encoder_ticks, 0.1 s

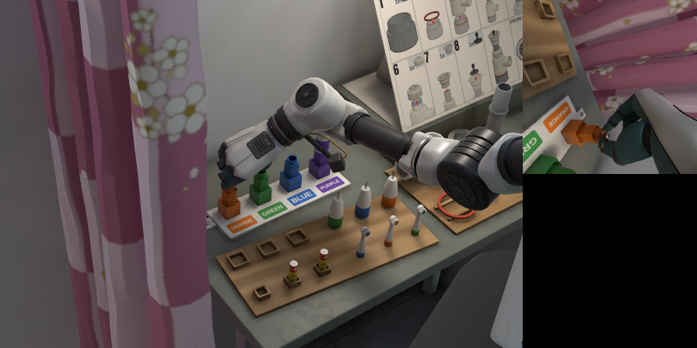R joints 35 20 43 -115 60 56, 626 -253 889, 55 -8 -83, 18 98 2, 3, tips 15 34 124, 16 58 126, 6 45 63, -10 43 56, -22 41 51. Torso joints 444. Base. Camera -25 711 1930, 39 -64 -66, -84 -55 4
2443,2274,2535,738,2726,2687,3,15,34,124,16,58,126,6,45,63,-10,43,56,-22,41,51,444,0,0,2048

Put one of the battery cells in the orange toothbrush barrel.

2443,2274,2535,738,2726,2687,0,15,35,124,16,57,125,6,45,63,-10,44,56,-21,41,51,444,0,0,2048
